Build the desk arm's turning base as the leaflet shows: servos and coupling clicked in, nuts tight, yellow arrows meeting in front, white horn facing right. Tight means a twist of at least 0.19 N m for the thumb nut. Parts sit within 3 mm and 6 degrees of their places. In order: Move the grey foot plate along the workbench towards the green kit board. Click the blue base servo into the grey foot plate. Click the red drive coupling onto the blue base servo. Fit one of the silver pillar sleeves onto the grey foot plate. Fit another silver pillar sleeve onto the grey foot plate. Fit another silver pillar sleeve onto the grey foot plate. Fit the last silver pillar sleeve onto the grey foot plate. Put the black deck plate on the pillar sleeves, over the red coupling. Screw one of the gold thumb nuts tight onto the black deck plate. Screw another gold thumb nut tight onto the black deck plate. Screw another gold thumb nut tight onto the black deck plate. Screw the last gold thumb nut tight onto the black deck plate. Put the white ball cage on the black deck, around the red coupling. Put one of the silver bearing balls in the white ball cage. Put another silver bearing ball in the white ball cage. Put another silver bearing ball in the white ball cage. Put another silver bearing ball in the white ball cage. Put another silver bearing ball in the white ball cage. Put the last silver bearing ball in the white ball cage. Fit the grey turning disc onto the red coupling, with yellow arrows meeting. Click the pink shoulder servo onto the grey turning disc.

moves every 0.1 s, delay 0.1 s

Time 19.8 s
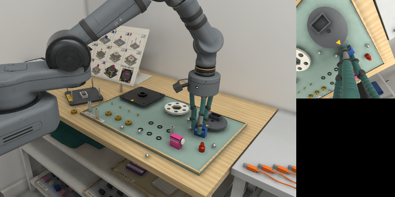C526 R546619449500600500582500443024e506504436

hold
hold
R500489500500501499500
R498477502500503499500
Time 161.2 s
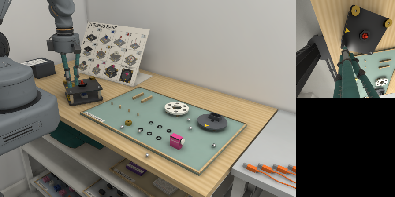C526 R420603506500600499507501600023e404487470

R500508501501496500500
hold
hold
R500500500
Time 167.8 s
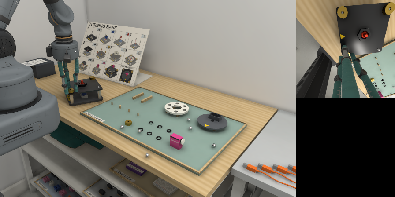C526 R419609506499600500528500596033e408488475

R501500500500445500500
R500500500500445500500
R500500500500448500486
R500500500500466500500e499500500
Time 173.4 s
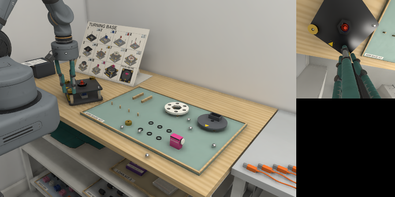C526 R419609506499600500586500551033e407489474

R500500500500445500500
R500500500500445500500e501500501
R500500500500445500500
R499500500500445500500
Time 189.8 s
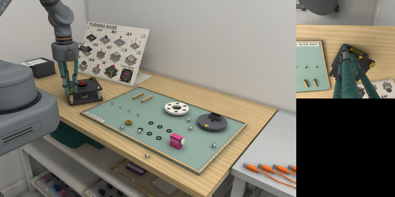C526 R419610506499600500401499512024e403494470

R500502500500512500500
hold
hold
R501502500500502500510
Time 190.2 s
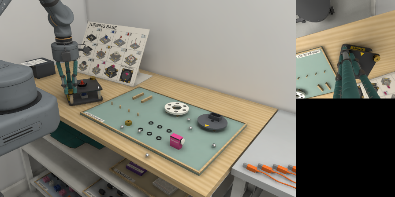C526 R419610506499600500402499521024e403494470

R501502500500501500509
hold
R501502499
hold
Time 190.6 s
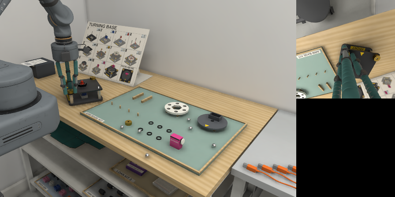C526 R419610506500600500403499522032e403494470

hold
R500502499499477500500
R500502499499454500500
R500502501500444501500e503501503
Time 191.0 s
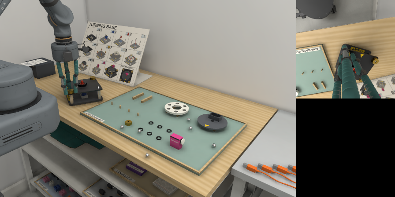C526 R420610506500600500400500490033e403494470

R498502499499443501500
R499502501500442500500
R499502502500442500500
R499502503500443501500
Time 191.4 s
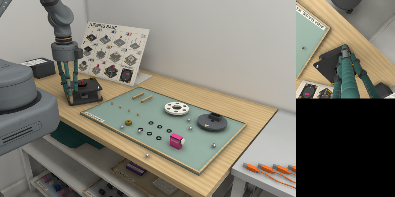C526 R420610506500600500440500420033e404493471

R498502501500443500500e501501503
R497502500500444500500
R497502500499444500500
R499502501500443500500
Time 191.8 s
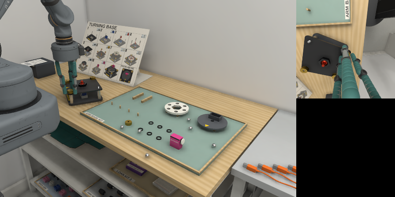C526 R419610506500600500520500402033e404492472

R500500502500446500500
R499492499500464500500
R501483499500482501500
R510474494500487501500
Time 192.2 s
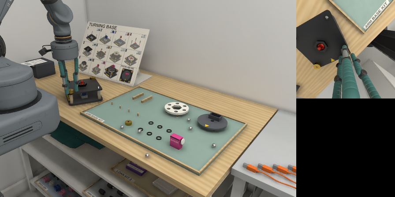C526 R419607506500600500568500427033e404489471

R520473488500485500500
R530485481499483500500e512491485
R538499475499482500504e520497490
R541508474499482500500e525501495
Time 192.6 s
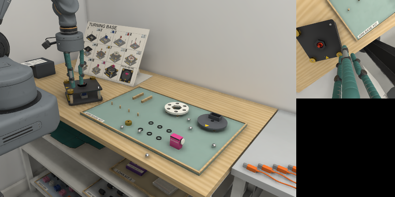C526 R431600499499600500584501446033e409485464

R542511474499483500500
R541512473499482500500
R540511473500482499500
R540511473500482499500
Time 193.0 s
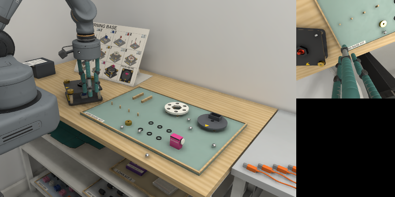C526 R449605487499600501595501470037e422486462

R540511473499482499500
R541511474499482499500
R541511474500482499500
R540511474500482500500
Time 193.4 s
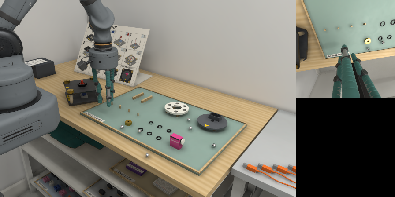C526 R466610476499600501600501497037e437488460

R538511475499483499500
R533511478499483499500e525510492
R526510483500483499500
R517509488500487499500
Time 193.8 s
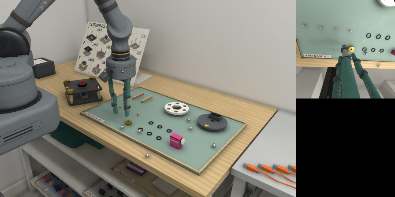C526 R480614467500600500597500522037e449492456

R510508493500492499500
R505504497
hold
R500500500499500500500
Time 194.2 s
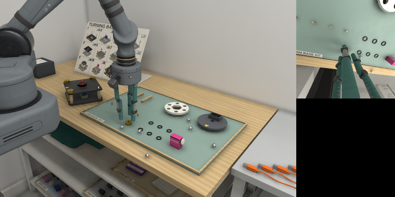C526 R483616465500600501596500529037e452494455

hold
hold
R500508501
R500515501
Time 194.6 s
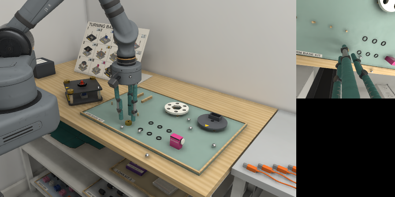C526 R483618465500600500596500529037e453495456

R500516501
R500512501
R499506500
hold
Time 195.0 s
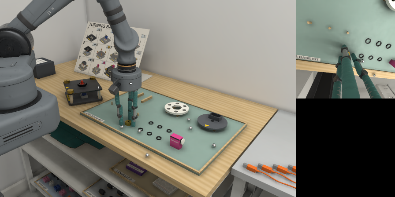C526 R483623465500600500596500529037e456498457

hold
R500500500500500500463
hold
hold
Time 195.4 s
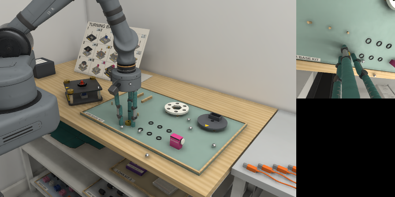C526 R483623465500600500596500529032e456498457

hold
hold
hold
hold
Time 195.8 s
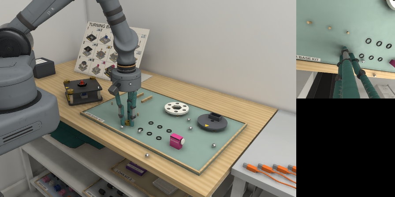C526 R483623465500600500596500529024e456498457

hold
R500499500500499500500
R500490501500494500500
R497480504500489500500
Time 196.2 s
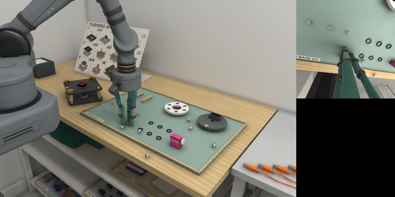C526 R483621465500600500594500533024e455497457

R489473516500484500500
R481473528500482500500
R475480537500481500500
R471487542500481501500
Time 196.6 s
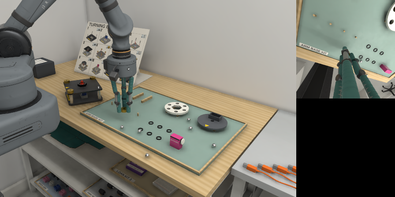C526 R476611476501600500583500556024e444490461

R471490544500480501500
R471490544500480501500
R470490544501481501500
R470491543501481501500e476501515
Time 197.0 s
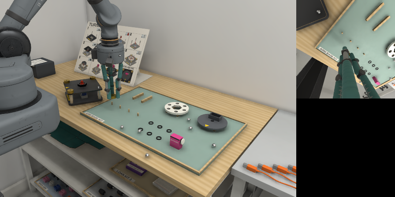C526 R463606494500600499563501577024e434489469

R471492543501481500500
R471493542501481500500
R475496538501481500500
R479500531501481501500
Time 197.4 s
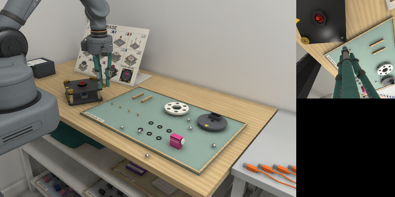C526 R451603512500600499539501592024e426491477

R486506520501486501500
R494509510501491501500
R498507504
hold
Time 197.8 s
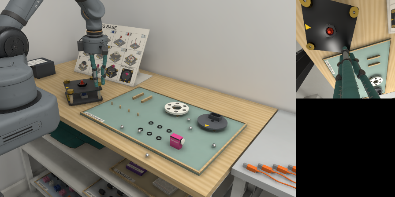C526 R447606518499600500524500597024e425493481

hold
hold
R499501501
R499502502
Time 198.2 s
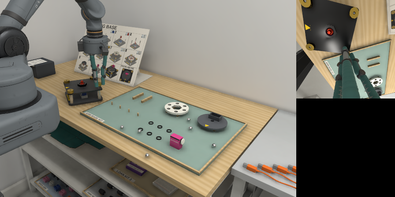C526 R447606518499600500524500597024e425494481

R499503502
R500504500
R500505500
R500506500
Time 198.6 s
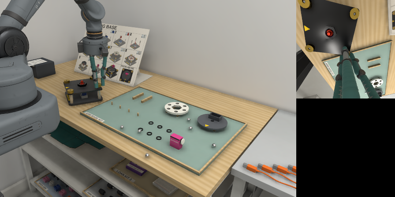C526 R447608518499600500524500597024e425495482

hold
R500501500
hold
hold
R500500500500522500504
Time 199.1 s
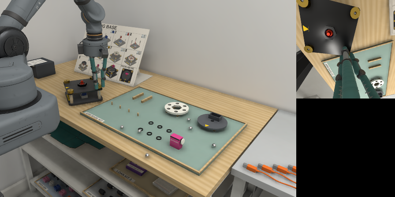C526 R447609518499600500524500597024e425495482

R500500500500546500500
R500500500500555500500
R500500500500556500500e495505497
R500500500500556500500
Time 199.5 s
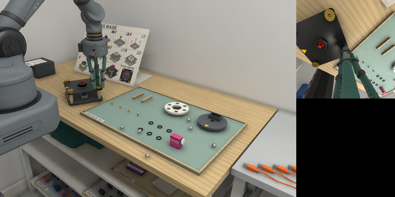C526 R447609518499600500584501555024e424496482

R500500500500556500500
R500500500500555500500
R500500500500555500500
R500500500500556500500
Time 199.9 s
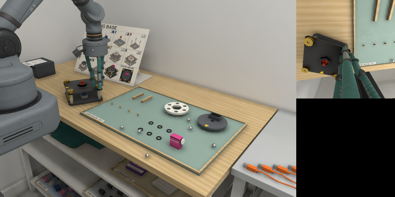C526 R447609518499600500597501476024e423498481

R500500500500556500500
R500500500500556501500e497507497
R500500500500556500500
R500500500500556500500
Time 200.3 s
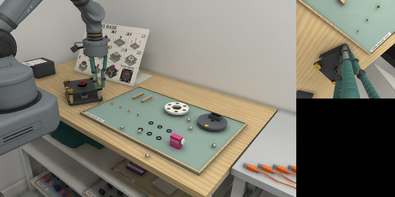C526 R447609519499600500547500412024e422500480

R500500500500555500500
R500500500500555500500
R500500500500556500500
R500500500500556500500
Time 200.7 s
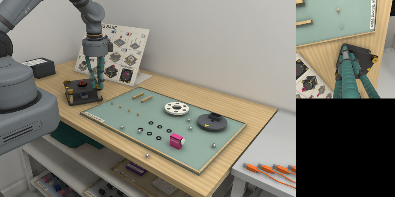C526 R447609519499600500466500406024e421501480

R500500500500556500500
R500500500500556500500
R500500500500556500500e496505496
R500500500500556500500
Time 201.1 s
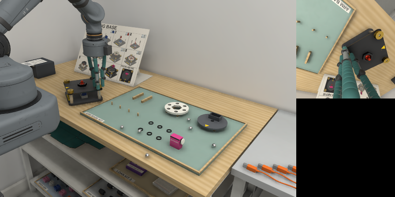C526 R447609519499600500408499462024e420502479

R499500500500556500500
R500500500500556500500
R500500500500549500510
R500500500500510500509
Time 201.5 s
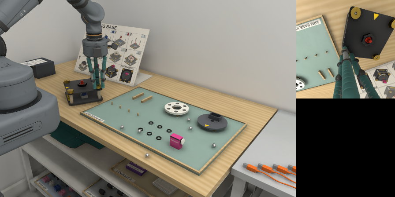C526 R447609519499600500408499540025e419503478

R500500500500468500500
R500500500500448500500
R500500500500445500500e501500501
R499500500500444500500
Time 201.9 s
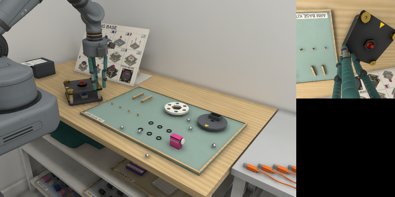C526 R447609519499600500402499479033e420502479

R500500500500444500500
R500500500500445500500
R501500500500445500500
R500500500500445500500
